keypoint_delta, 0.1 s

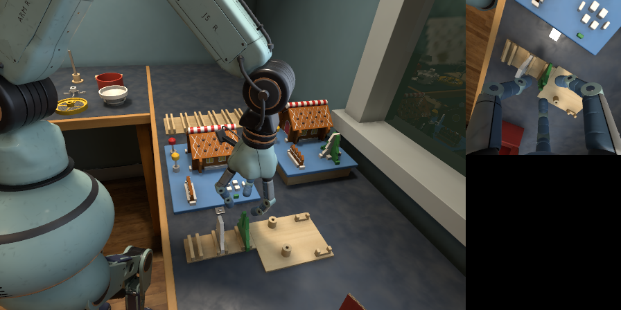R 46 415 415, -9 100 -2, 96 9 27, 44, tips 0 -30 146, 26 15 147, -26 15 147. Base. Camera 532, 3 58 81, 100 -5 0

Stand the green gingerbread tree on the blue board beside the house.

R508512492497500498506500500t500500500i500500500m499500500
